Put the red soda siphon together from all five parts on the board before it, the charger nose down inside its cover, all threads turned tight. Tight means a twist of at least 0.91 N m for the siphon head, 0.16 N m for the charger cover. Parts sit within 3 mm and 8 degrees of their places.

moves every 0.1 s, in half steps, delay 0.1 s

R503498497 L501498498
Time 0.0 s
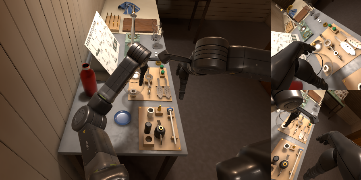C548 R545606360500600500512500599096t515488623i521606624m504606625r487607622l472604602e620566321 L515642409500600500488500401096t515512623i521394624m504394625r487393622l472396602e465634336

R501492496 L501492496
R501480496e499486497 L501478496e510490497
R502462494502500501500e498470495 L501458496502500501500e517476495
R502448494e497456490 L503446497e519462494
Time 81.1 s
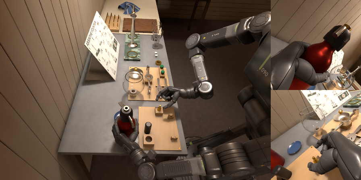C548 R542672391429554454445500584030t515516624i515577625m507543574r490540566l479539560e593631466 L498663356505501600597522495054t530489622i522415624m504425628r488422622l473411609e589642308

R498500499500500500500 L506528496
hold
hold
R496518494t500504500i500497500e510512497
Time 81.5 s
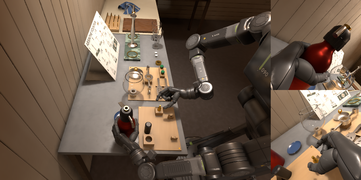C548 R542672391429553454446500584030t515516624i515577625m507543574r490540566l479539560e594632466 L498663356505501600597523495054t531489622i522415624m504425628r488422622l473411609e589642308

R495536492t500505500i500496500e521524491
R495548492i500496500e528532489
R495544492500498500500t500504500i500496500e528528489
R496528494t500504500i500496500e519518494
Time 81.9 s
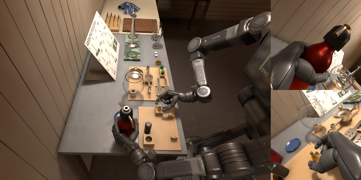C548 R541679390429553454446500584023t515520624i515573625m507543574r490540566l479539560e597636464 L498663356505501600597523495054t531489622i522415624m504425628r488422622l473411609e589642308

Rt500504500i500496500
Rt500504500i500496500
Rt500504500i500496500
Rt500504500i500496500
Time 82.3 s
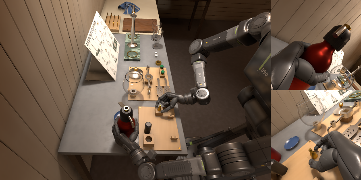C548 R541682389430553453445500583017t515525624i515569625m507543574r490540566l479539560e600638463 L498663356505501600597523495054t531489622i522415624m504425628r488422622l473411609e589642308

Rt500504500i500496500
Rt500504500i500496500
Rt500504500i500496500
Rt500504500i500496500
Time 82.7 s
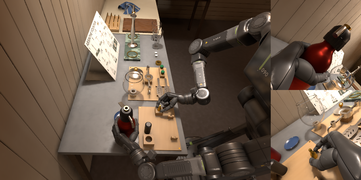C548 R541682389430553453445500583010t515529624i515564625m507543574r490540566l479539560e600638463 L498663356505501600597523495054t531489622i522415624m504425628r488422622l473411609e589642308

Rt500504500i500496500
Rt500505500i500495500
R496498499t500503499i500497499
R496478499t500507498i501493498m500500497r500500497l500500498e507502505
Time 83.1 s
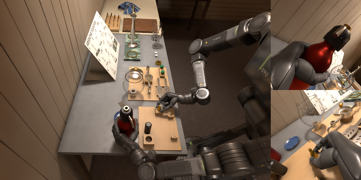C548 R541682389430553453445500583006t515532625i515561626m507543574r490540566l479539560e600638463 L498663356505501600597523495054t531489622i522415624m504425628r488422622l473411609e589642308

R494456500503500503500e515504506
R484436509521500512500t500509498i501492498m500500497r500500497l501500497e523510502
R470426519542500524500m500500497r500500497l501501497e520514497
R457420523561500536500t501509498m500500497r500500497
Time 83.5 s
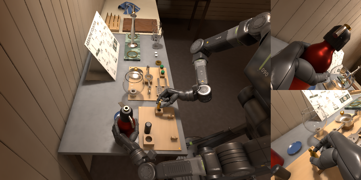C548 R539672391427554458445490583005t515532625i515561626m507543571r490540563l479539557e602639464 L498663356505501600597523495054t531489622i522415624m504425628r488422622l473411609e589642308

R451418522572500542500m500500497r500500497l500500498
R448414515578500544500m500500497r500501497l500500498
R447414506580500544500e452472493
R446416495578500544500m500500497l500501498e448468491
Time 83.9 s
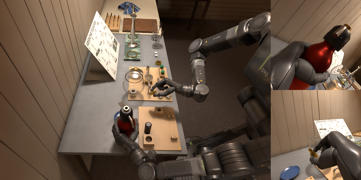C548 R530655396413546483455439565005t515533625i515561626m507544567r490540559l479540554e599638463 L498663356505501600597523495054t531489622i522415624m504425628r488422622l473411609e589643308

R447416489577500546500e448464491
R448420479577500546500m500501498r499501499l500501499e452462493
R449426470578500544500e453460493
R451430460578500544500e454458492
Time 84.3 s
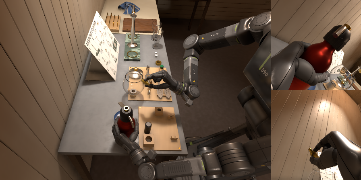C548 R519638394402521502480404521005t515533625i515561626m507544565r490541558l478541552e589631462 L498663356505501600597523495054t531489622i522415624m504425628r488422622l473411609e589643308

R451436454578498544500e454454492
R453444448578498544500e455454490
R453452442578500544500e455452488
R459462433578500542500e458452482
